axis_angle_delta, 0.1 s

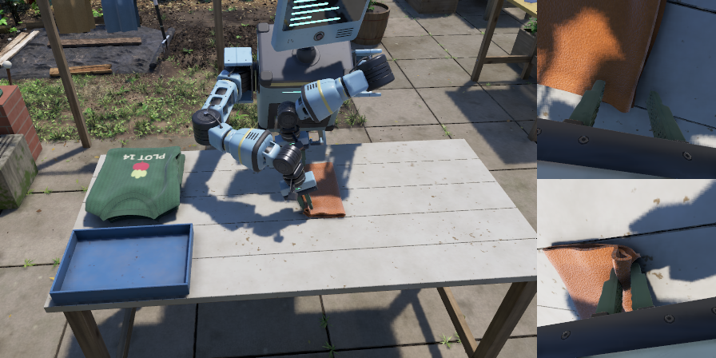R 581 -36 819, -1 34 -94, 2 -94 -34, 11. L 378 -55 843, 0 15 -99, 1 -99 -15, 54. Base. Camera 1648 -235 1798, -78 5 -63, 7 100 0

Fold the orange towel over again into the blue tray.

right position: 0.0 0.0 -0.2; rotation: -0.62 0.78 -0.10 0.3; gripper: 0.6
left position: 0.1 0.3 -1.2
base: 0.0 0.0 0.0
